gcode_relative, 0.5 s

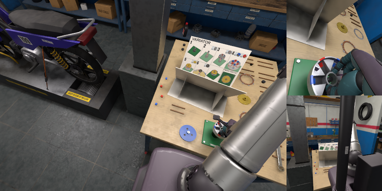R 418 -175 113, 1 2 -100, 89 -46 -1, 15, tips 15 25 124, 15 66 125, 7 45 63, -10 43 56, -22 42 51. Base. Camera 8 176 913, 50 18 -85, 34 -94 0

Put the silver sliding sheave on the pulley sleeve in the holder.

G91 G1 X0.0 Y0.0 Z-12.4 A0.0 B0.0 C0.0 S0.0
